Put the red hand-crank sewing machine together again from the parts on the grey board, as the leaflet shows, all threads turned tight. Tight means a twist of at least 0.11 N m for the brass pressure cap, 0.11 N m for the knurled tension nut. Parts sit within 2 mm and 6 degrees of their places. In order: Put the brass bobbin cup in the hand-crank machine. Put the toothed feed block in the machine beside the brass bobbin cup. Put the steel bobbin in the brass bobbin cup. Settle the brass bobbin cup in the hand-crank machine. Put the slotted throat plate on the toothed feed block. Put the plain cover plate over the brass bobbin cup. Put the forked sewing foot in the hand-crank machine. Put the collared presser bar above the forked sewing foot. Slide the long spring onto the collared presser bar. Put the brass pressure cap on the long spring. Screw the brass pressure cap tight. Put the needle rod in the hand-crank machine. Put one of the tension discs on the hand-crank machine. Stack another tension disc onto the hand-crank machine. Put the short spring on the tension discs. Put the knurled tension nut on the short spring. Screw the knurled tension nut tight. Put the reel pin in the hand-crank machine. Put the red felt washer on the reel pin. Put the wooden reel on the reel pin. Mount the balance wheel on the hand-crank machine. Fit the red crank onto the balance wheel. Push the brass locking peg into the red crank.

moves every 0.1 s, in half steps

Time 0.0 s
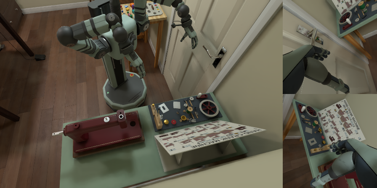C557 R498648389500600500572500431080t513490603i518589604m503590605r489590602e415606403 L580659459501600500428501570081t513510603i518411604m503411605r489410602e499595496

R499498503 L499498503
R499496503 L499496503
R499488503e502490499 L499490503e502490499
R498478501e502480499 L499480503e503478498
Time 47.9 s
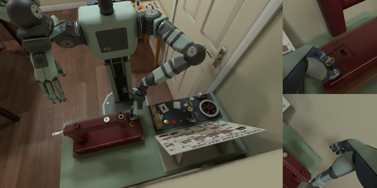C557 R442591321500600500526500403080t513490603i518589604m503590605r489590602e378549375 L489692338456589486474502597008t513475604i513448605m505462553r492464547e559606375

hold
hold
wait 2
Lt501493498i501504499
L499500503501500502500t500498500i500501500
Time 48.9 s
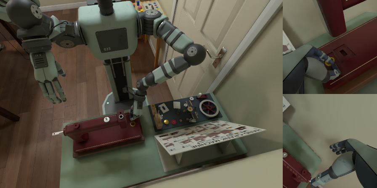C557 R442591321500600500526501403080t513490603i518589604m503590605r489590602e378549375 L488692338456589487474502597009t513476604i513446605m505462553r492464547e559606375

Lt500505500i500496500
Lt500510500i500492500m500501504r500501503
Lt499514500i500490501m500500505r500502505
Lt500508500i500492500m500500506r500502506
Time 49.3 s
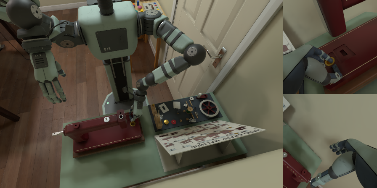C557 R442591321500600500526501403080t513490603i518589604m503590605r489590602e378549375 L489692338456589487474502597024t513487604i513438605m505463557r492465550e559606375

Li500495500m500500505r500502505
Lm500500504r500501504
L498494501t500499500m500501503
L501484502
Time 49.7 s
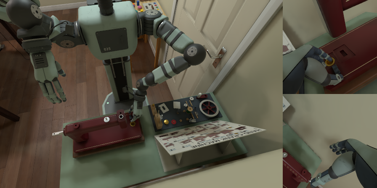C557 R442591321500600500526501403080t513490603i518589604m503590605r489590602e378549375 L488691338456589487474502597026t513488604i513434605m505463561r492467555e559606375

L501476502499500503500m500500501
L501474502498502508500r500500501
L501478504498502511500
L501482504498500511500
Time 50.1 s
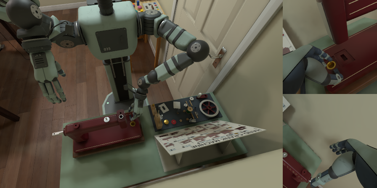C557 R442591321500600500526501403080t513490603i518589604m503590605r489590602e378549375 L488686338451586486475501597026t513487604i513434605m505463562r492467556e562604378

L499492506498500511500
L501504504499500510500
L502510503498500508500
L501508502
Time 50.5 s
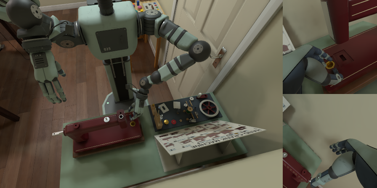C557 R442591321500600500526501403080t513490603i518589604m503590605r489590602e378549375 L488687339445582485475501597026t513487604i513434605m505463562r492467556e566607381

hold
hold
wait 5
L501500502
L501504502
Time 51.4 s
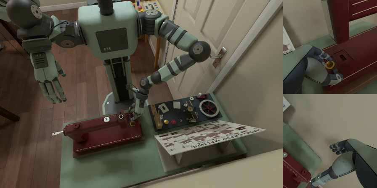C557 R442591321500600500526501403080t513490603i518589604m503590605r489590602e378549375 L488687338445582485475501597026t513487604i513434605m505463562r492467556e566607381

L499508503
L499510503
L501510502
L498508501
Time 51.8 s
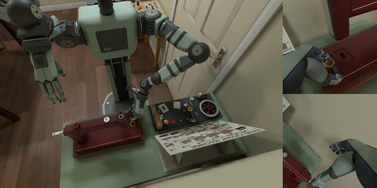C557 R442591321500600500526501403080t513490603i518589604m503590605r489590602e378549375 L489689339445582485475501597026t513487604i513434605m505463562r492467556e566609381

L498508501
L499510503500498500500
L499510503
L501510502
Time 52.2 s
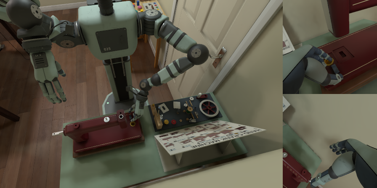C557 R442591321500600500526501403080t513490603i518589604m503590605r489590602e378549375 L488691338445582485474501597026t513487604i513434605m505463562r492467556e565611380

L501508502
L499506503
L499504503
L501504502
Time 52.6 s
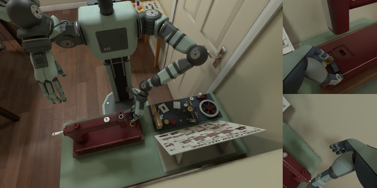C557 R442591321500600500526501403080t513490603i518589604m503590605r489590602e378549375 L488693339445582485474501597026t513487604i513434605m505463562r492467556e565612380

hold
L498502501
L498502501t499500500
L501498502
hold
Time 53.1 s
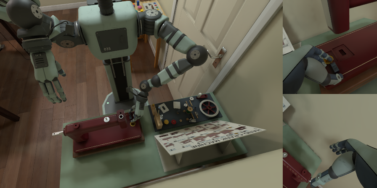C557 R442591321500600500526500403080t513490603i518589604m503590605r489590602e378549375 L488693338445582485474500597026t513487604i513434605m505463562r492467556e565612380

L499500503
hold
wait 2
L498498501
L498496501
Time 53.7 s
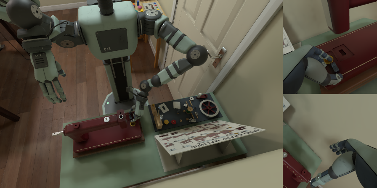C557 R442591321500600500526501403080t513490603i518589604m503590605r489590602e378549375 L488693338445582485474500597026t513487604i513434605m505463562r492467556e565612380

hold
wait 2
Lt500497500i500503500
Lt500495500i500505500
hold
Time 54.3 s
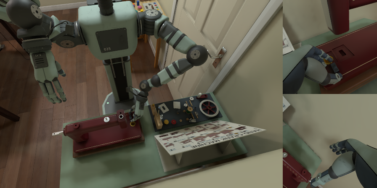C557 R442591321500600500526501403080t513490603i518589604m503590605r489590602e378549375 L488693338445582485474501597021t513484604i513438605m505463562r492467556e565612380

Lt500496500i500504500
Lt500497500i500504500
Lt500497500i500504500
Lt500496500i500504500
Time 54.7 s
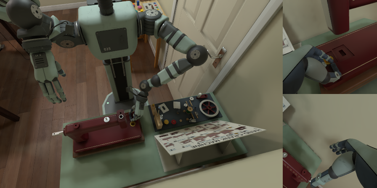C557 R442591321500600500526501403080t513490603i518589604m503590605r489590602e378549375 L488693338445582485474501597015t513481604i513442605m505463562r492467556e565612380

Li500504500
Lt500496500i500504500
Lt500499500i500502500
Lt501494499i501506499m500500499r500500498
Lt501491497i501509497m500500497
Lr500500497
Lt500489497i501510497m500500497
Lm500500497r500500498
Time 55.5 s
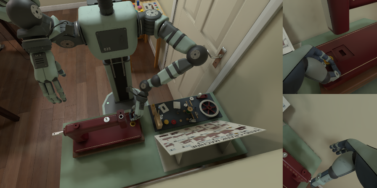C557 R442591321500600500526501403080t513490603i518589604m503590605r489590602e378549375 L488693338445582485474501597012t513479604i513445605m506463559r492466553e565612380

Lr500500498
Lt501490498m500500497r500500498
L501492502
L500480500m500500498r500500498
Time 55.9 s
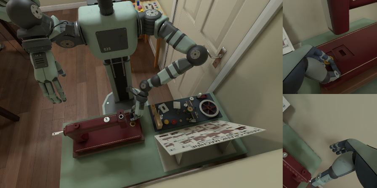C557 R442591321500600500526501403080t513490603i518589604m503590605r489590602e378549375 L488693338445582485474501597012t512478604i513444605m506463556r492466551e565612380

L496474493m500500498r500500498
L492478484
L486488471499502498500
L485502459m500499498r500499499
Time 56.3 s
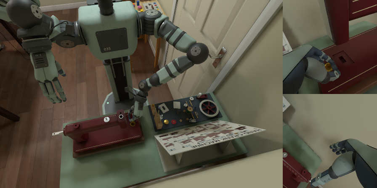C557 R442591321500600500526500403080t513490603i518589604m503590605r489590602e378549375 L487688334445582485475501597012t512478604i513444605m506463554r492466549e563608378

L483510461
L486514468
L491510479
L497504492r500499499
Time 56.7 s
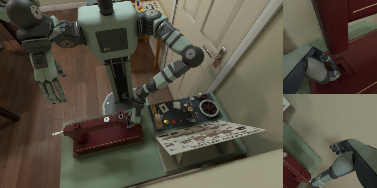C557 R442591320500600501526501403080t513490603i518589604m503590605r489590602e378549375 L484691327445582485475501597012t512478604i513444605m506462552r492466548e558609374

L498500501
hold
hold
L500500500499502496500
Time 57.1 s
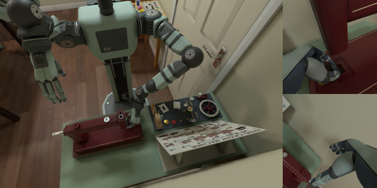C557 R442591321500600500526500403080t513490603i518589604m503590605r489590602e378549375 L484691327445582485475501597012t512478604i513444605m506462552r492465547e558609374

L500500500501500490500
L500500500502498489500
L498500501502500489500
L497500499502500489500
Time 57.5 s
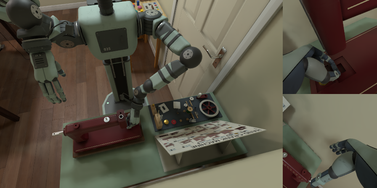C557 R442591321500600500526501403080t513490603i518589604m503590605r489590602e378549375 L484692326452587486475502597012t512478604i513444605m506462552r492465547e555607372

L500500500503500491500
L501500502501500494500
hold
hold
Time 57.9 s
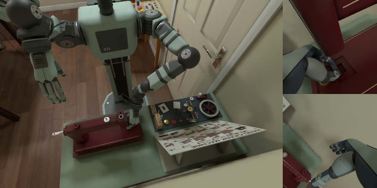C557 R442591321500600500526501403080t513490603i518589604m503590605r489590602e378549375 L484692326456589487475502597012t512478604i513444605m506462552r492465547e552607370

L499498503
hold
L496500501
L491500501
L490500499498498501500
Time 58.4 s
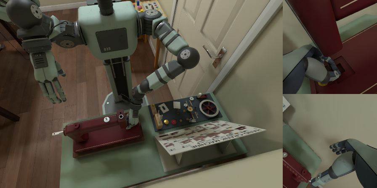C557 R442591321500600500526501403080t513490603i518589604m503590605r489590602e378549375 L483692326456589487475502597012t512478604i513444605m506462552r492465547e552607370

L490502499
L490502499
L491502501
L494502502
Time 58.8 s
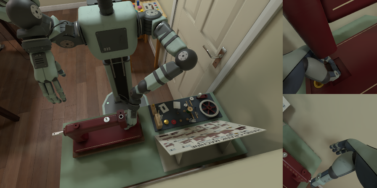C557 R442591321500600500526501403080t513490603i518589604m503590605r489590602e378549375 L480693325456589486474502597012t512478604i513444605m506462552r492465547e550608369

L497504502
L498504501
hold
L501502502
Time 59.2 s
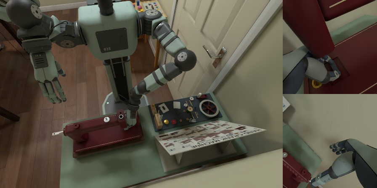C557 R442591321500600500526501403080t513490603i518589604m503590605r489590602e378549375 L480694325455588486474502597012t512478604i513444605m506462552r492465547e549609369

hold
hold
L499498503
hold
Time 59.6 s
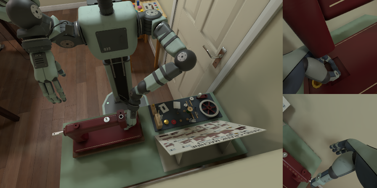C557 R442591321500600500526500403080t513490603i518589604m503590605r489590602e378549375 L480694325456588486474502597012t512478604i513445605m506462552r492465547e549609369

hold
hold
hold
hold
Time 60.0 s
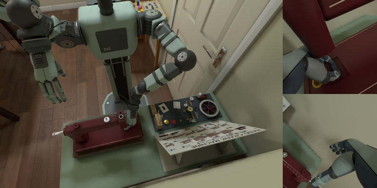C557 R442591321500600501526501403080t513490603i518589604m503590605r489590602e378549375 L480694325455588486474502597012t512478604i513445605m506462552r492465547e549609369

L501500502
L501500502498500501500
hold
hold
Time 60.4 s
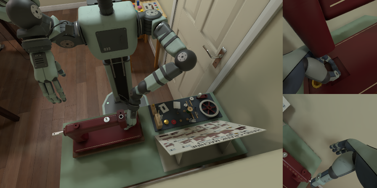C557 R442591321500600500526500403080t513490603i518589604m503590605r489590602e378549375 L480694325455588485474503597012t512478604i513445605m506462552r492465547e549609369

L498500501
hold
L500500500
L502500499
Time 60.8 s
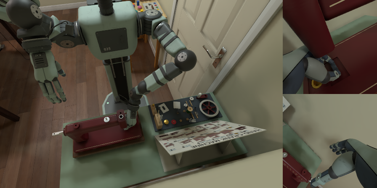C557 R442591321500600500526500403080t513490603i518589604m503590605r489590602e378549375 L480694325455588485474503597012t513478604i513445605m506462552r492465547e549609369

hold
L503498501
hold
L502500503
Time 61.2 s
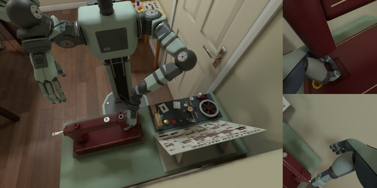C557 R442591320500600501526501403080t513490603i518589604m503590605r489590602e378549375 L480694325455588485474503597012t513478604i513445605m506462552r492465547e549609369

L501500504
L499500506
hold
L497500502
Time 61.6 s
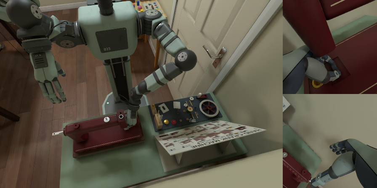C557 R442591321500600500526501403080t513490603i518589604m503590605r489590602e378549375 L480694325455588485474503597012t513478604i513445605m506462552r492465547e549609369

hold
hold
L500498500
hold
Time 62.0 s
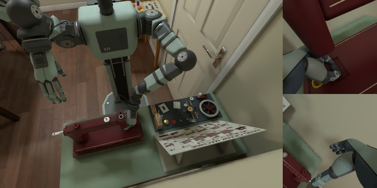C557 R442591321500600500526501403080t513490603i518589604m503590605r489590602e378549375 L480694325455588485474503597012t513478604i513445605m506462552r492465547e549609369

L501500502
L501500502
hold
hold
Lt501495499i501505499
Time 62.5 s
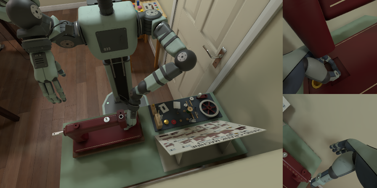C557 R442591321500600500526501403080t513490603i518589604m503590605r489590602e378549375 L480694325455588485474503597012t513478604i513445605m506462552r492465547e549609369

Lt500499500i500501500
Lt500501500i500499500
hold
Lt500501500i500499500
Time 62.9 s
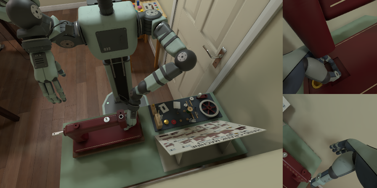C557 R442591321500600500526501403080t513490603i518589604m503590605r489590602e378549375 L480694325455588485474503597015t513480604i513443605m506462552r492465547e549609369

Lt500501500i500499500
Lt500504500i500496500
Lt500505500
Lt500505500
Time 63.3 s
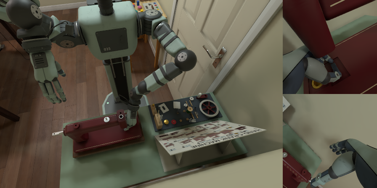C557 R442591321500600501526501403080t513490603i518589604m503590605r489590602e378549375 L480694325455588485474503597018t513482604i513440605m506462552r492465547e549609369

Lt499504500
L505496504t499503500
L511490505
L516482506t500499500m500501502r500501502
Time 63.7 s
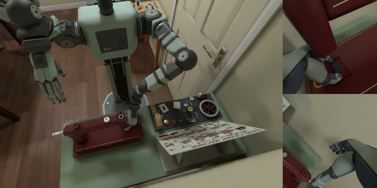C557 R442591320500600501526501403080t513490603i518589604m503590605r489590602e378549375 L481693325455588485474503597023t512486604i513439605m506462552r492465547e550608369

L521478510i500499500m500501505r500501504
L519480507r500502505
L508490504m500500505r500501505
Lm500500505r500500504
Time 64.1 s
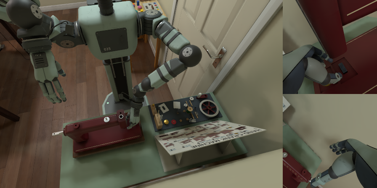C557 R442591321500600500526500403080t513490603i518589604m503590605r489590602e378549375 L484690326455588485474503597021t513484604i513438605m506463557r492467552e553605371

Lm500500505r500500503
hold
L494500502
L483502499499500498500
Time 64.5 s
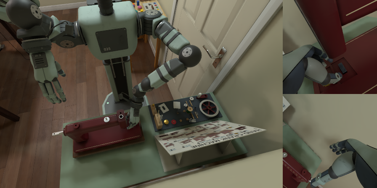C557 R442591321500600501526501403080t513490603i518589604m503590605r489590602e378549375 L484690326455588485474503597021t513484604i513438605m506463562r492466555e553605371

L479506497
L483510497
L490514499
L497516502
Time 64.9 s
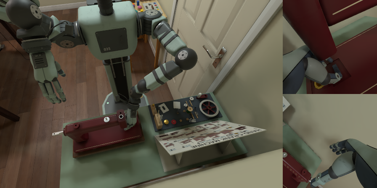C557 R442591320500600501526501403080t513490603i518589604m503590605r489590602e378549375 L480692325456588485474503597021t513484604i513438605m506463562r492467555e549607369

L499512503i500499500
hold
hold
hold
Lt500497500i500503500
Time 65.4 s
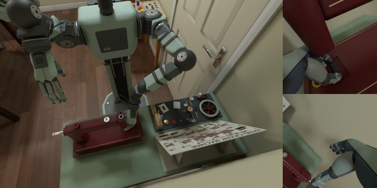C557 R442591321500600500526501403080t513490603i518589604m503590605r489590602e378549375 L480694325456588485474503597022t513484604i513437605m506463562r492467555e549608368

Lt500496500i500504500
Lt500496500i500504500
Lt500496500i500504500
Lt500497500i500504500
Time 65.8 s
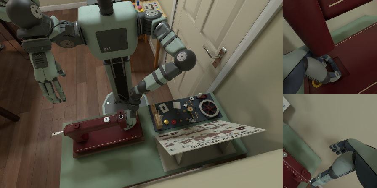C557 R442591321500600500526501403080t513490603i518589604m503590605r489590602e378549375 L480694325456588485474503597015t513480604i513442605m506463562r492467555e549608368

Lt500497500i500504500
Lt500499500i500502500
Lt500494499i501506499m500500499r500500499
Lt500499500i500501500m499500500r500500501
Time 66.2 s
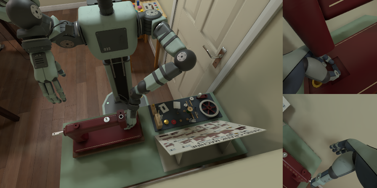C557 R442591321500600500526501403080t513490603i518589604m503590605r489590602e378549375 L480694325456588485474503597009t513476604i513446605m506463562r492466555e549608368

Lt500498500i500502500r500499500
Lt500495499i500505499m500500499r500499499
Lt500501500i499500500m500500501r500499500
Li500498500r500500501
Lt500503501i500496501
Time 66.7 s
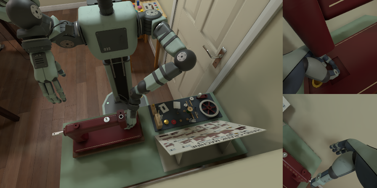C557 R442591321500600500526501403080t513490603i518589604m503590605r489590602e378549375 L480694325456588485474503597007t513475604i513447605m505463562r492466555e549608368

hold
Lt500504500i500495500
Lt500507500i500492500
Lt500510500i500491500
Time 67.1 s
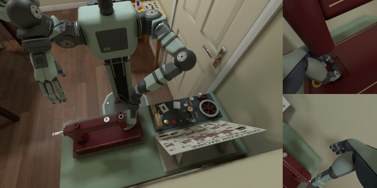C557 R442591321500600500526501403080t513490603i518589604m503590605r489590602e378549375 L480694325456588485474503597016t513481604i513440605m505463563r492466556e549608368

Lt500507500
hold
hold
hold
hold
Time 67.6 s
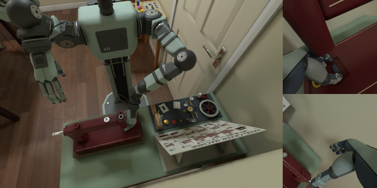C557 R442591321500600500526501403080t513490603i518589604m503590605r489590602e378549375 L480694325456588485474503597024t513486604i513436605m505463563r492466556e549608368

L501492502
L505480504
L508468504
L509462503502498499500
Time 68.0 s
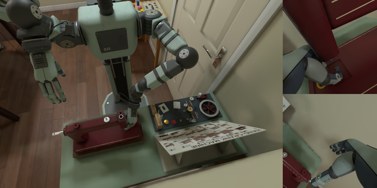C557 R442591321500600501526501403080t513490603i518589604m503590605r489590602e378549375 L481689326456588485474503596024t513486604i513436605m505463563r492466556e550605369

L507472503
L501486502500500500500i499500500
hold
hold
L499498503
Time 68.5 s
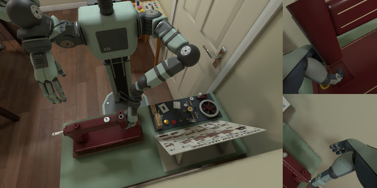C557 R442591320500600501526501403080t513490603i518589604m503590605r489590602e378549375 L482687326456589485473503596024t513486604i512436605m505463563r492466556e551603370

L497504502t500498500i501503500
L493516500500502500500t500493499i501507499m500500498r500500498
L490522499t500489498i501511498m500500497
L491522501t500500501i500499500m500501500r500501500
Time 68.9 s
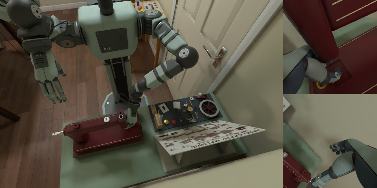C557 R442591321500600500526500403080t513490603i518589604m503590605r489590602e378549375 L481690325455588486474503597013t513479603i513443604m505463560r492466554e550605369

L494518502t500504501i500495501m500500501e498524501
L497516502i500492501r500500501e502520499
L499512503i500495500e494508499
L499506503
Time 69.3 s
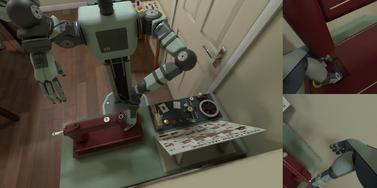C557 R442591321500600501526501403080t513490603i518589604m503590605r489590602e378549375 L480693325456588486474503597023t513484605i513435605m505463562r492466555e549608369

Li500501500
hold
hold
Lt500496500i500502500
Lt500495500i500505500
